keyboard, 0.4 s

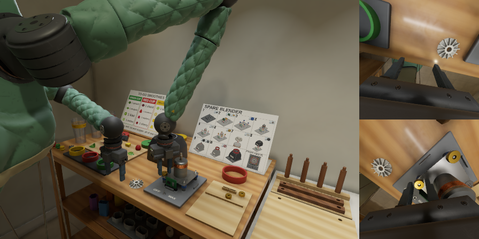R -47 456 773, 0 100 0, 88 0 47, 31. L -252 476 767, 1 100 0, 84 -1 -54, 74. Base. Camera 524, 1 28 96, 100 -3 0

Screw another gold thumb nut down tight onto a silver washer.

R> a1 r1 q42 x4
